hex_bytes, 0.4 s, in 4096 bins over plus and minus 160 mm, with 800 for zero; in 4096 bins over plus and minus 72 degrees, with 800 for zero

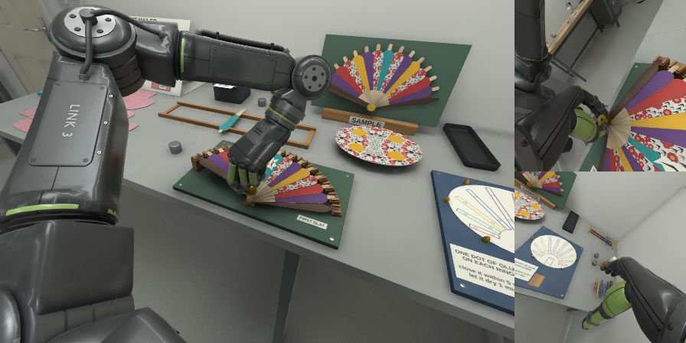R 557 89 34, 0 100 0, 58 0 82, 96, tips 15 -12 123, 21 106 124, 4 106 125, -13 107 122, -28 104 102. L -16 319 347, 0 100 0, 85 0 53, 13, tips 15 -30 124, 24 -56 126, 6 -60 125, -10 -41 65, -21 -39 58. Base. Head 35 40. Camera 1251, 0 64 77, 100 0 0

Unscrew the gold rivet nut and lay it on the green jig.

8008008008008008000008008008008008008008008008008008008008008008007F97FC7F28068053B8FFF80380180C7FE8098088037FC8028018017E38097F27EF800800800800800
